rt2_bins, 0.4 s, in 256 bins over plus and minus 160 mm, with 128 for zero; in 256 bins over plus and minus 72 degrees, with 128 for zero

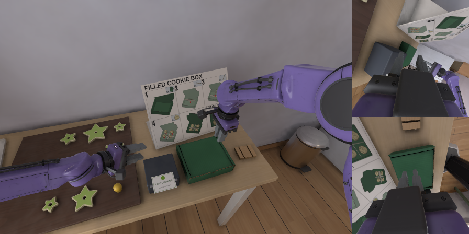R 559 -129 145, 1 0 -100, -93 -38 -1, 16. L 471 170 131, 64 -62 -47, 40 -25 88, 36. Base. Head 5 45. Camera 130 9 668, 70 6 -71, 9 -100 0

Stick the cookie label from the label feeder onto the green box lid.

0 130 127 129 128 128 128 213 116 131 125 128 125 123 157 128 128 128 128 128
